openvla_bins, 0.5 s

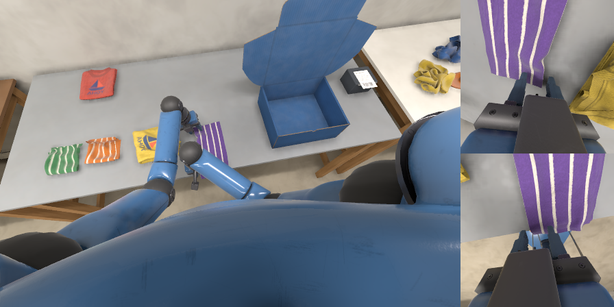R -120 81 803, 3 37 93, 98 -19 5, 42. L -168 -116 891, 21 25 95, -95 30 13, 42. Base. Camera 1594, 0 -40 -92

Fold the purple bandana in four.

142 115 109 143 104 99 148 123 123 102 138 112 109 148 128 128 128
